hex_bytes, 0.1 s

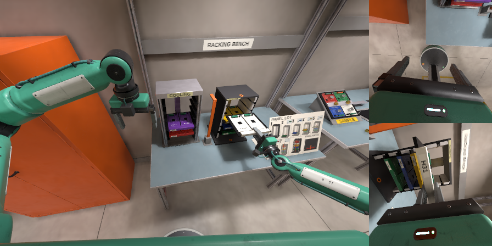R 395 507 479, -17 0 99, 0 -100 0, 18. L -172 319 333, 0 100 0, 100 0 3, 110. Base. Camera 1529, 0 68 73, 100 0 0

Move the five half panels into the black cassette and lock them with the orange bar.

7FE7FD81B800800800FEA800800800800800800000800800800
